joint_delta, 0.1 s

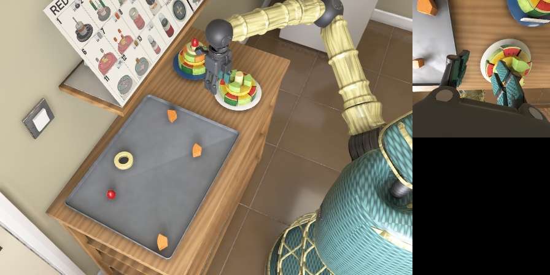R joints 132 59 72 108 -65 -102 -102, 636 -332 993, -1 -2 -100, -51 -86 2, 58. Torso joints 380. Camera 481 570 2036, 11 -53 -84, -97 -22 1

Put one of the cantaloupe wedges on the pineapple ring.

R476457509503508534460500
